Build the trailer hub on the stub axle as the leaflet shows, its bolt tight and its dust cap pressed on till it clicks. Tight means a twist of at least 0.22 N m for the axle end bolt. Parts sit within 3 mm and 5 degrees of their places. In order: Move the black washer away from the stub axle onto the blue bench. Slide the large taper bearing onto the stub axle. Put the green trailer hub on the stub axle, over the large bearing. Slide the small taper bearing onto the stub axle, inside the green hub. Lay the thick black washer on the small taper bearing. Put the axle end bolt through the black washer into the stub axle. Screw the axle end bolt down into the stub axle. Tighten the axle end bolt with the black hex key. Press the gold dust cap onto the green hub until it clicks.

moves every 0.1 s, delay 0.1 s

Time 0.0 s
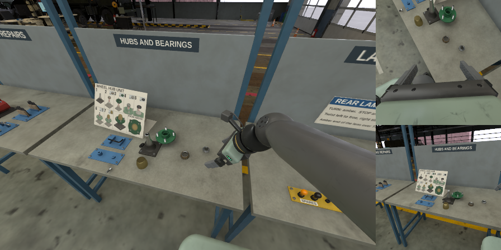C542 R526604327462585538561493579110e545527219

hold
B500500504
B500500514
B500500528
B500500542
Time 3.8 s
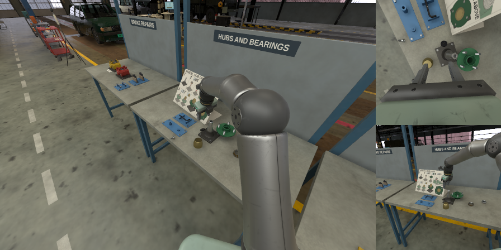C542 R522629412502596527588486545052e532550312

R501539535499509494500
R503543531499509494500e478548532
R503547525500509494500e474548526
R503546517500508495500e479544520
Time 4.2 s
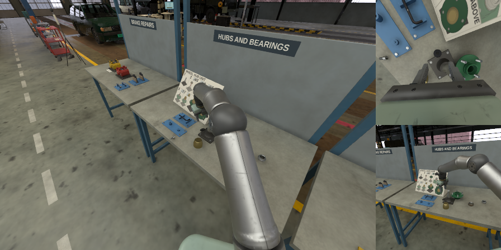C542 R523645425513596524592479534052e526566324

R503537510500506496500e484534512
R503526505501504497500e487521506
R501512502e492509502
R501503500
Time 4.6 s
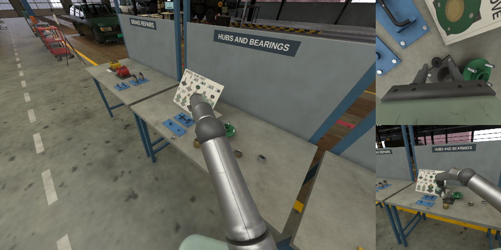C542 R524662431522595522593473524052e518582331

R500500500
hold
R500501500
R501506501
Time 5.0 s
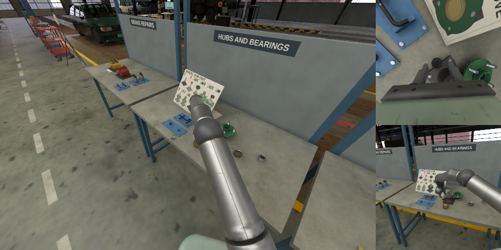C542 R524662431522595523593473525052e517582330

R502512502499500499500
R502518502
R502521502
R502516502
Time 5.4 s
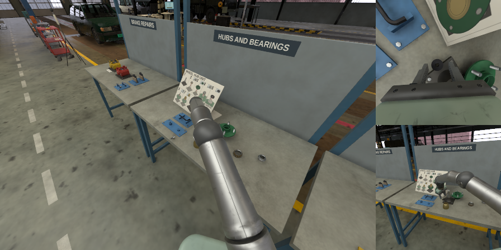C542 R525667431522595522593472525052e517586332

R501510501
R500504500
hold
hold
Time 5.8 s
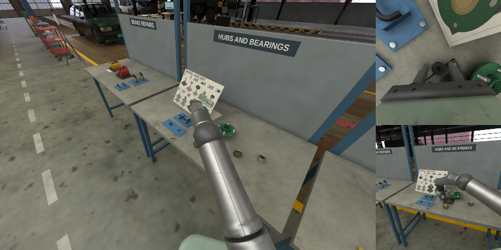C542 R526672432522595522593472525052e518589333

R500500500500500500460
R500500500500500500460
R500500500500500500465
hold
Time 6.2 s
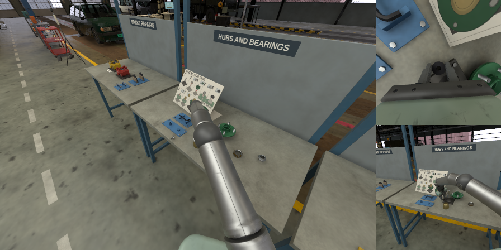C542 R526672432522595522593472525035e518589333

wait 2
R500489500
R500477500501500501500
R500463500502500502500
R501454499503500503500
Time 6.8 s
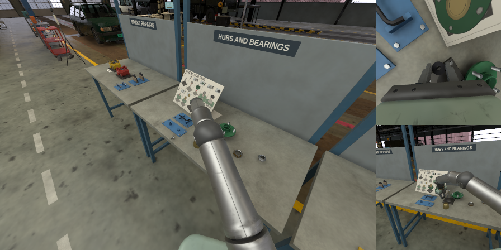C542 R526663432521595523593473524035e518583331

R504449497505500505500
R507449495506500506500
R513452492506500506500
R518458488506500507500
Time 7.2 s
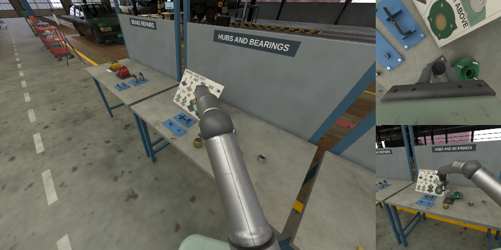C542 R529641430513594532595479522035e522566323

R527474481507500508500
R534492476507500508500
R536509475506500506500
R535521475505500505500
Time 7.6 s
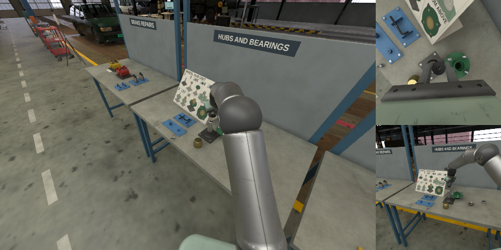C542 R541634422503591541597487521035e530552314

R533529476505500505500
R533532478504500504500
R532533478503500504500
R530533478504500504500
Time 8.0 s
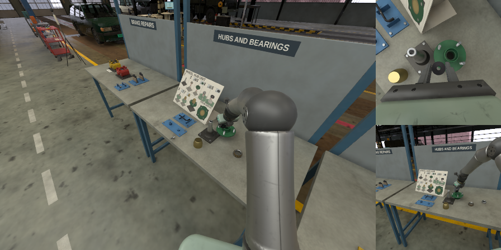C542 R556648411497588547598492520035e543546309

R530535479504500504500
R529536480503500505500
R526536482503499505500
R521534485504499504500
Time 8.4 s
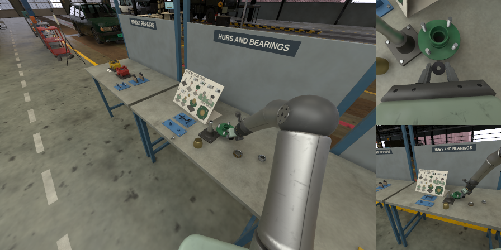C542 R570665401491585552598498520035e570550308

R512525492
R504516497501500501500
R500509499
hold
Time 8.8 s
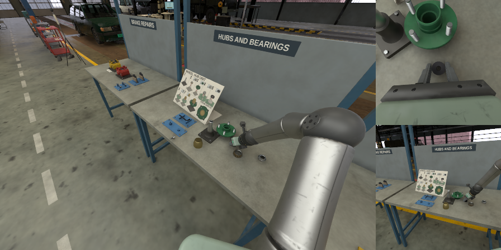C542 R573673399489583554598500520035e581556308

hold
hold
R500500500500500500513
hold
hold
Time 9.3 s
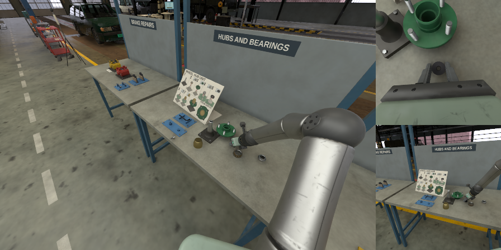C542 R573674399489583554598500520046e582556308

hold
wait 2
R501494496
R502488490500500500528
R502484479499500500500
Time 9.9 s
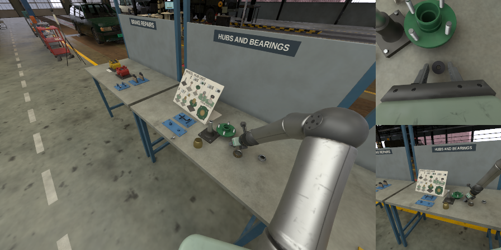C542 R574671397489583554598500520062e582554305

R503482471
R504483468499500500500
R504488468498500500500
R502495477
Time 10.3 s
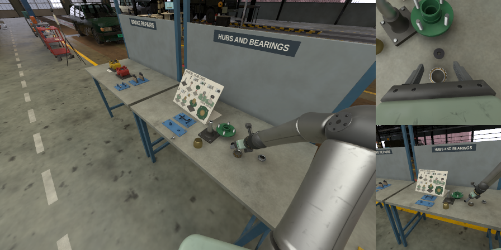C542 R575665385489584553598500520076e582547297

R501499486499500500500
R501501494
hold
hold
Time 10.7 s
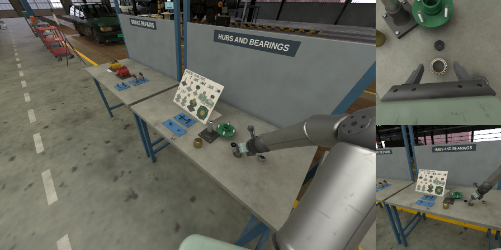C542 R576664379489585552598500520076e583544292

hold
R500507501
R500514503
R499518504500500499500
R499518503
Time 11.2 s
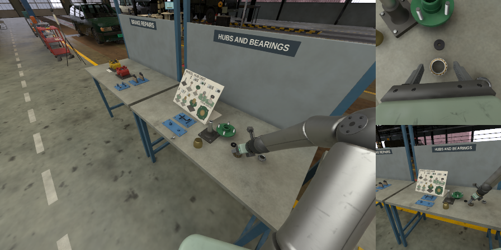C542 R576668380489585552598500520076e585547295

R499515502
R500510502
R500505501
hold
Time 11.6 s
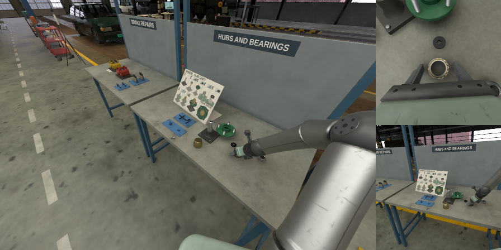C542 R575674381490585552598499520076e588551297

hold
R500500500500500500460
R500500500500500500460
R500500500500500500460
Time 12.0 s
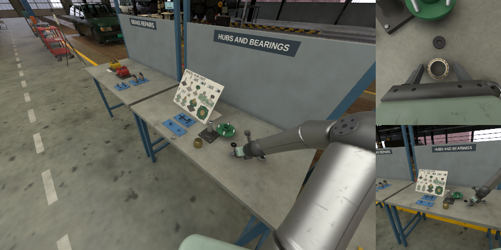C542 R575674381490585552598499520074e588551297

R500500500500500500490
R500500500500500500490
R500500500500500500490
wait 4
R500490500
R499479501500499500500
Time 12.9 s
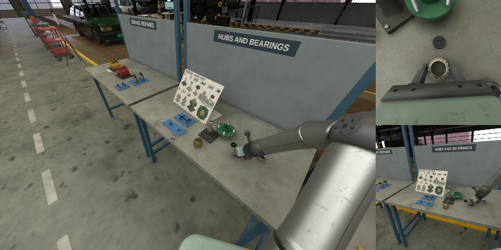C542 R575672381490585552598500520056e587550297

R494468505500497500500
R488461511500495500500e470479491
R482460518499494500500e468482496
R477464523499494500500
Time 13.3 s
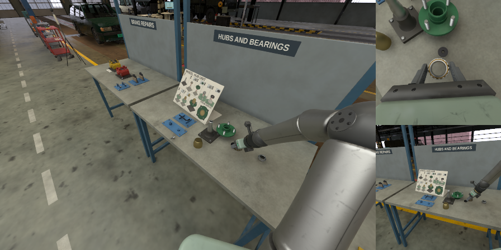C542 R572659384487585551597500526056e579543294

R473470527500495500500
R471474530501495500500
R469478531500495500500
R468481532500495500500
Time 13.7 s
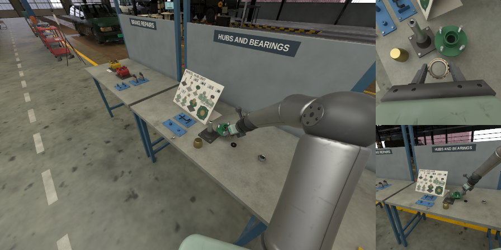C542 R559646397482585549594500534056e566540296

R468483533501495500500
R468484533501495500500
R468487532501495500500
R469492530501495500500
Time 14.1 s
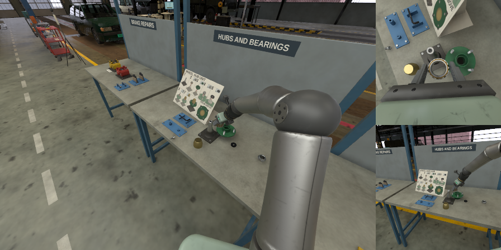C542 R545639411479585548591500541056e557543304

R478500522500496500500
R487506513500497500500
R495505506
hold
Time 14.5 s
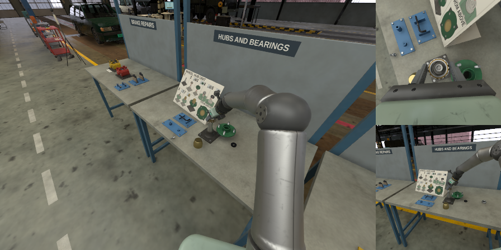C542 R536639420476585547589500546056e552549311

hold
hold
R500506499
R500515499
R500525500
